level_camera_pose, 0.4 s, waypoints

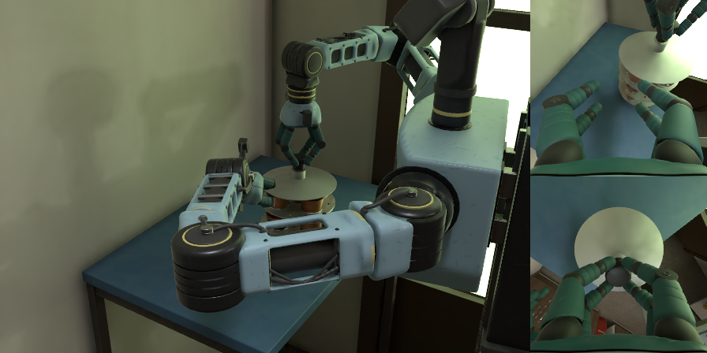R 76 574 1245, -1 100 0, 96 1 26, 7, tips 19 -11 130, 19 12 130, -19 13 130, -19 -15 131. L -32 605 1132, 14 58 81, 98 0 -17, 49, tips 19 33 131, 19 -33 131, -19 -32 131, -19 33 131. Base. Camera 825, 0 45 89, 100 0 0
R519643561499600500596501526007t500500500i500500500m500500500r500500500 L492651533514558581598500483049t500500500i500500500m500500500r500500500 B500500500

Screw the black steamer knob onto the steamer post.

R519643561499600500599501511000t499508497i500487494m500485493r500514494 L492651533514558580599500483049
